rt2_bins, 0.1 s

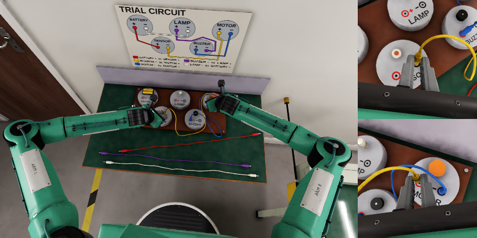R 732 -109 82, 56 32 -76, 50 -87 0, 11. L 628 112 83, 48 -42 -77, -65 -76 0, 11. Camera 167 -13 1047, 42 5 -91, 10 -100 -1

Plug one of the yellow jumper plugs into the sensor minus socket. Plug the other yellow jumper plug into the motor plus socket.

0 128 128 128 128 128 128 255 128 128 128 125 124 130 255
